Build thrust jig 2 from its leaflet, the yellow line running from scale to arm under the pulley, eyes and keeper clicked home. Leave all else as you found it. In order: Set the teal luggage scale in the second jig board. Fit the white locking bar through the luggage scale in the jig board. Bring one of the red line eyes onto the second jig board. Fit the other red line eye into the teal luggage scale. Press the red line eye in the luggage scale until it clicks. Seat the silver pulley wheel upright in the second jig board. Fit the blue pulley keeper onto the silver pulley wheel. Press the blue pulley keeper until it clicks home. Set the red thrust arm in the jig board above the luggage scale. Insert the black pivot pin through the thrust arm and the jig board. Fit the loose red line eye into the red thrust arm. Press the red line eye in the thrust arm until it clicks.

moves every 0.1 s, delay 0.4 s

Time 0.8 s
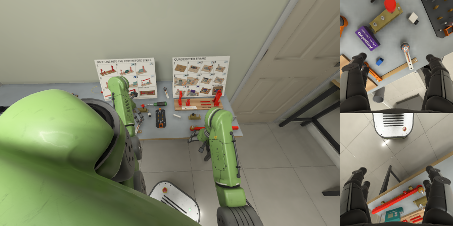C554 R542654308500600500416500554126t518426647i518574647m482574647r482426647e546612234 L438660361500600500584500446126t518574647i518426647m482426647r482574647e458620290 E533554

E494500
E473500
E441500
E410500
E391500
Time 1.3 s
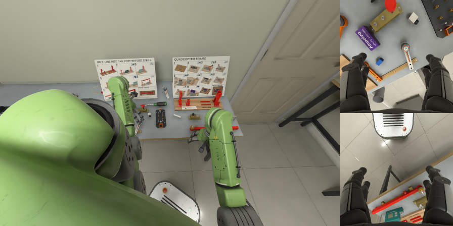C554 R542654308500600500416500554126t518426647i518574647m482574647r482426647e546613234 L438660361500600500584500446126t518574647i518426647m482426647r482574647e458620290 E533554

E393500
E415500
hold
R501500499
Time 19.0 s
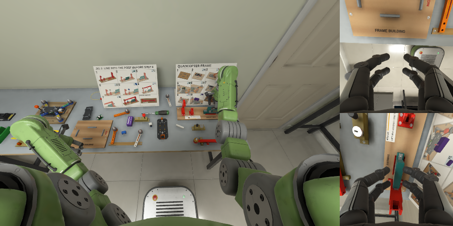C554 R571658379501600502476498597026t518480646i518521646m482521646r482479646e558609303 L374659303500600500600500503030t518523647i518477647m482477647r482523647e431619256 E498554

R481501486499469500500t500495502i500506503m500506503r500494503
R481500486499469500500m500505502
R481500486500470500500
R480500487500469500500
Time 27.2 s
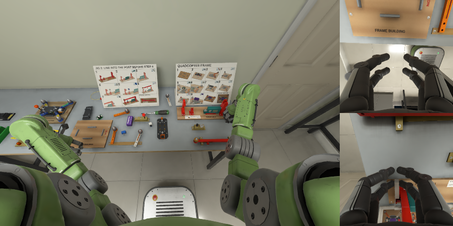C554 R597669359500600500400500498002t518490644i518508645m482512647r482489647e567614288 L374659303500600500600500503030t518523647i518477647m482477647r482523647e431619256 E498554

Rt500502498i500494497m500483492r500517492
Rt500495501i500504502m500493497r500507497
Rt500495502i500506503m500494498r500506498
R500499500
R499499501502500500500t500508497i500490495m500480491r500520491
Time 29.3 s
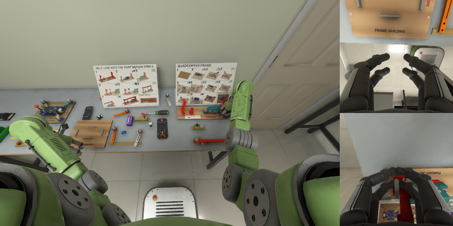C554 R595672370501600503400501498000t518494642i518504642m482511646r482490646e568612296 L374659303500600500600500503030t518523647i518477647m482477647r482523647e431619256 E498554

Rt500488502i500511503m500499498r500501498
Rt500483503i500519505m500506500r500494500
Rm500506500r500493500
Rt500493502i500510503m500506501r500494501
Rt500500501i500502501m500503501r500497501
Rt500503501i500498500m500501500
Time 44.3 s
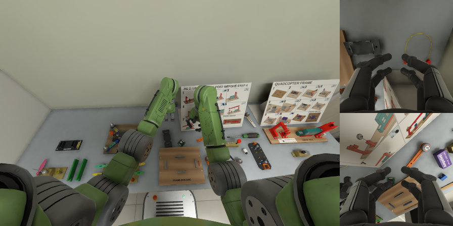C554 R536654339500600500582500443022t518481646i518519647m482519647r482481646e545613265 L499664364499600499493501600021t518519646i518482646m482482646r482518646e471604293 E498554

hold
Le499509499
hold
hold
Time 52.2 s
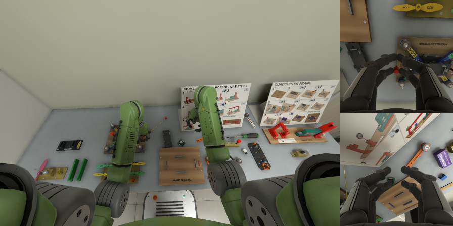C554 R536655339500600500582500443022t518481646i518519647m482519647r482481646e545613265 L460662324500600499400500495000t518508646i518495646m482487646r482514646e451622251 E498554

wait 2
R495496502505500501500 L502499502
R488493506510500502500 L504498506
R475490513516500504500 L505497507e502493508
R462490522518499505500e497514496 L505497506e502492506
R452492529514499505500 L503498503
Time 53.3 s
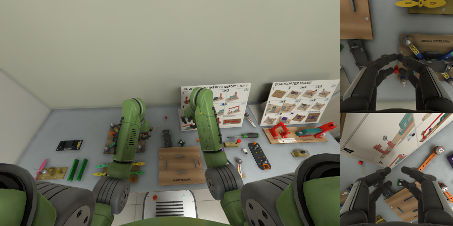C554 R524651347495597522582517446022t518481646i518519647m482519647r482481646e542618265 L462661327500600499400500495000t518508646i518495646m482487646r482514646e451619254 E498554

R456530529485500496500
R468541522484500495500
R480546513487500495500
R491539505492500497500
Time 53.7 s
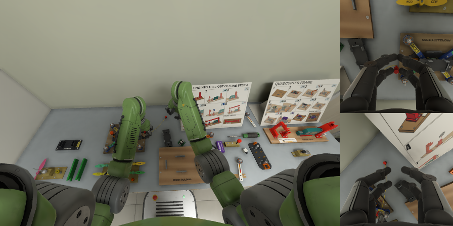C554 R501651361492597523583519447021t518481646i518519647m482519647r482481646e532614282 L463659327500600499400500495000t518508646i518495646m482487646r482514646e452618254 E498554

R498526500
R502513498
hold
R501500499
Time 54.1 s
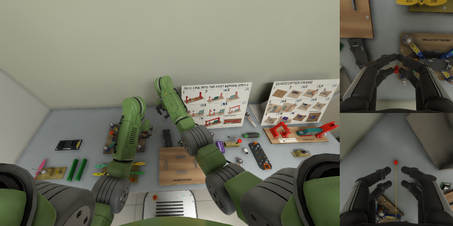C554 R489668369500600501583500445021t518481646i518518647m482519647r482481646e522607299 L463659327500600499400500495000t518508646i518495646m482487646r482514646e452618253 E498554

hold
hold
hold
hold
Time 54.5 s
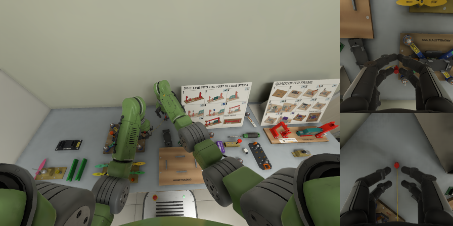C554 R489673369500600500583500445021t518481646i518518647m482519647r482481646e522608299 L463659327500600499400500495000t518508646i518495646m482487646r482514646e452618254 E498554

hold
hold
hold
L501500499
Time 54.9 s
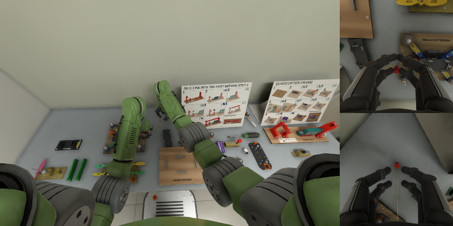C554 R489674369500600500583500445021t518481646i518518647m482519647r482481646e522608299 L463659327500600499400500495000t518508646i518495646m482487646r482514646e452618254 E498554

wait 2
L501499499
hold
R501500499
R502506499
R502512499
R502515499500499499500
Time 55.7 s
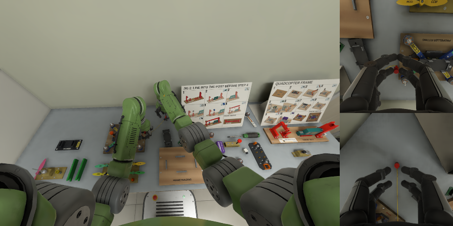C554 R489673369500600500583500445021t518481646i518518647m482519647r482481646e522608299 L463659327500600499400500495000t518508646i518495646m482487646r482514646e452618254 E498554

R501513499
R501508498
hold
hold
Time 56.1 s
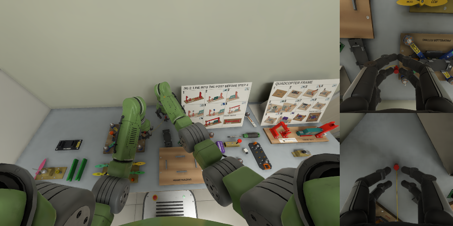C554 R490678369500600500584500445021t518481646i518518647m482519647r482481646e522610299 L463659327500600499400500495000t518508646i518495646m482487646r482514646e452618254 E498554

hold
Rt500502500i500497500m500497500r500502500
Rt500504500i500495500m500495500r500504500
R500500499i500495500
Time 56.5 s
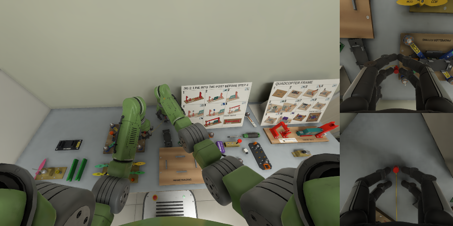C554 R490680369501600500584499445021t518481646i518518647m482519647r482481646e522610299 L463659327500600499400500495000t518508646i518495646m482487646r482514646e452618254 E498554

Rt500504500i500495500m500495500r500504500
Rt500504500i500495500m500495500r500504500
Rt500502500i500497500m500495500r500504500
R501499499t500499500i500500499m500495500r500504500
Ri500500499m500495500r500504500
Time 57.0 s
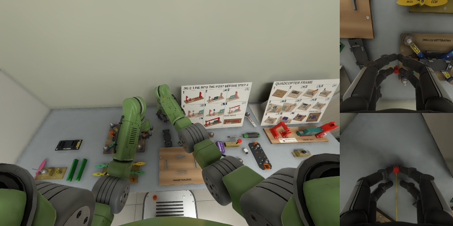C554 R490680369501600500584499445013t518485646i518514647m482514647r482485646e522610299 L463659327500600499400500495000t518508646i518495646m482487646r482514646e452618254 E498554

Rm500495500r500504500
Rm500496500r500504500
Rm500497500r500505500
Rt500501500i500499500r500501500
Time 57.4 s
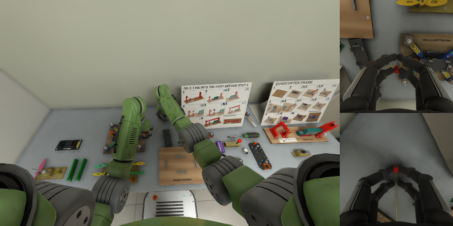C554 R490680369501600500584499445013t518485647i518514647m482508647r482489646e522610299 L463659327500600499400500495000t518508646i518495646m482487646r482514646e452618254 E498554

Rt500505499i500493498m500493497r500506498
Rt500508497i500488496m500488494r500510495
Rt500510496i500486494m500485492r500513493
hold
Rr500513494
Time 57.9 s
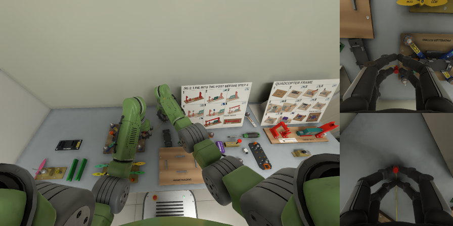C554 R490680369501600500584499445012t518485647i518513647m482506647r482492647e522610299 L463659327500600499400500495000t518508646i518495646m482487646r482514646e452618254 E498554

Ri500487495
Rm500487494
R501497499
R501489499 L502497501
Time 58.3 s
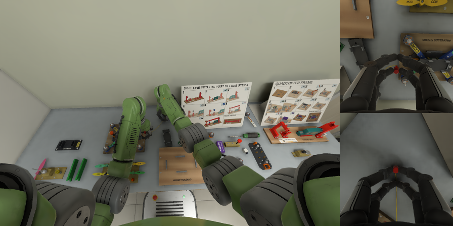C554 R490680369501600500584499445009t518486646i518511646m482504646r482493646e522610299 L463659327500600499400500495000t518508646i518495646m482487646r482514646e452618254 E498554

R501478499500501500500 L502493502
R502465498500502500500 L502490503
R504455496500505500500 L500487505
R510447492500514500500 L495484509
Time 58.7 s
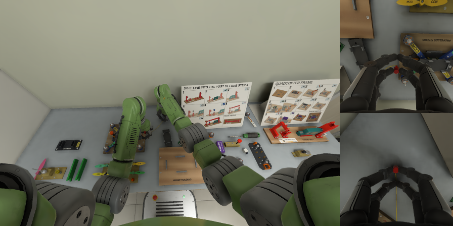C554 R490679369501600500584499445009t518486646i518511646m482504646r482493646e522610299 L463659327500600499400500495000t518508646i518495646m482487646r482514646e452618254 E498554

R516444487500523500500 L489482513
R518449482500529500500 L487484516
R518459479499531500500 L488487519
R516475478499532500500 L491492522501501500500
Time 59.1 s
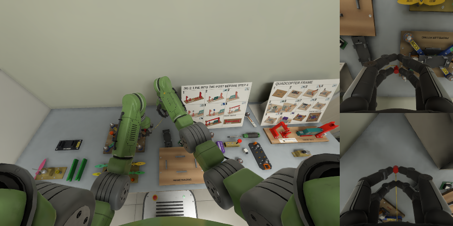C554 R492661368500600501578500438009t518486646i518511646m482504646r482493646e523606297 L463654330500600499400500495000t518508646i518495646m482487646r482514646e452615257 E498554

R514489478499532500500 L494496524
R512497477499530500500e509502483 L495498523
R511499479499527500500e509499483 L496499521
R509500483499520500500e507496486 L496499515e500500511
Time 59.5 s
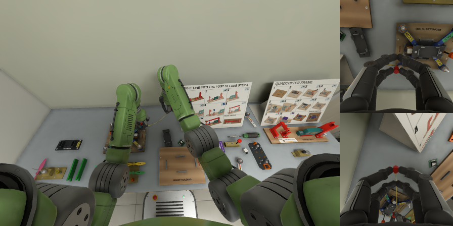C554 R498645361500600502550501414009t518486646i518511646m482504646r482493646e527603293 L458649337500600499400500496000t518508646i518495646m482487646r482514646e452611263 E498554

R507501488499513500500 L497499509
R505500493499507500500 L498499504
L499499501
hold
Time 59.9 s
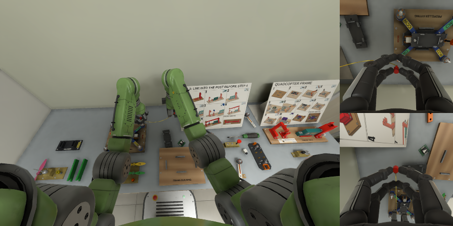C554 R503645353500600501512501401009t518486646i518511646m482504646r482493646e531605284 L456650346501600499400501496000t518508646i518495646m482487646r482514646e451610272 E498554

hold
hold
hold
B499498500
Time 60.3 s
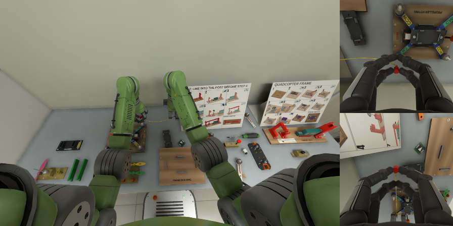C554 R504645351500600500503500400009t518486646i518511646m482504646r482493646e532605282 L455651349500600500400500496000t518508646i518495646m482487646r482514646e451611275 E498554

B498493500
B497486500
B496480500
B494475500
B492471500
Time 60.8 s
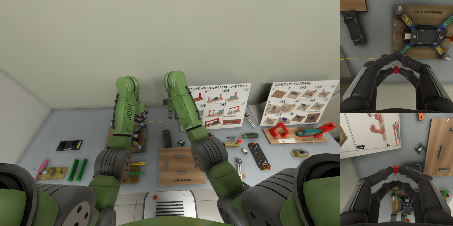C554 R504646350500600500503500400009t518486646i518511646m482504646r482493646e533605282 L455651348501600500400501496000t518508646i518495646m482487646r482514646e452611274 E498554

B491466500
B490461500
B490456500
B488452500
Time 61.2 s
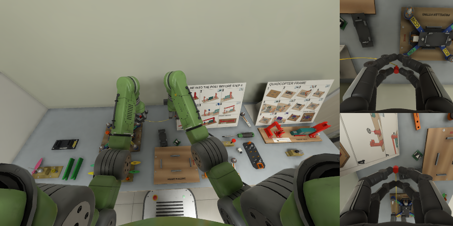C554 R504646350500600500503500400009t518486646i518511646m482504646r482493646e533605281 L455651348500600500400500496000t518508646i518495646m482487646r482514646e452610274 E498554

B487447500
B486444500
B486441500
B485438500
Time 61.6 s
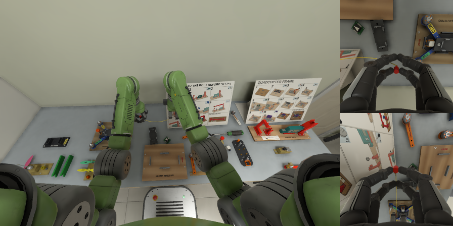C554 R505645351500600500503500400009t518486646i518511646m482504646r482493646e531605283 L455651348501600500400501496000t518508646i518495646m482487646r482514646e450611275 E498554

B484434500
B483433500
L502499499 B483431500
B483429500
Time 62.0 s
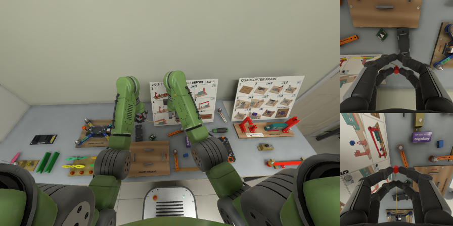C554 R504645351500600500503500400009t518486646i518511646m482504646r482493646e529605283 L455651348500600500400500496000t518508646i518495646m482487646r482514646e448611275 E498554

B482428500
B482428499
B482427499
B482428500
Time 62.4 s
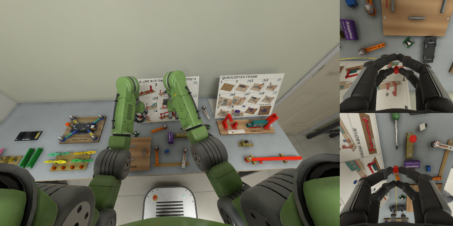C554 R504645351500600500503500400009t518486646i518511646m482504646r482493646e532605282 L455651348500600500400500496000t518508646i518495646m482487646r482514646e451611275 E498554

B482428500
B483429500
B483430500
B483432500
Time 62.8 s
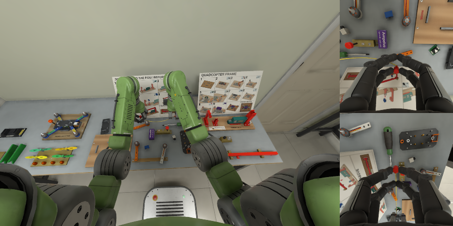C554 R504645351500600500503500400009t518486646i518511646m482504646r482493646e532605282 L455651348500600500400500496000t518508646i518495646m482487646r482514646e451611275 E498554

B484435500
B485437500
B485440500
B486444500
